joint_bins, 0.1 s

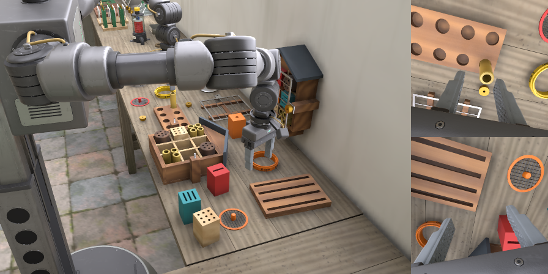R joints 97 20 -116 83 -67 9 34, 581 -197 948, 0 0 -100, -87 -49 0, 74. L joints 103 58 -126 119 -65 -5 -26, 418 397 933, 0 0 -100, -12 99 0, 42. Torso joints 801. Base. Camera 231 -1013 1585, 19 82 -54, 97 -23 0

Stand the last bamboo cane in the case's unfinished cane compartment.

128 128 128 128 128 128 128 172 123 130 134 125 125 127 124 104 129 128 128 128
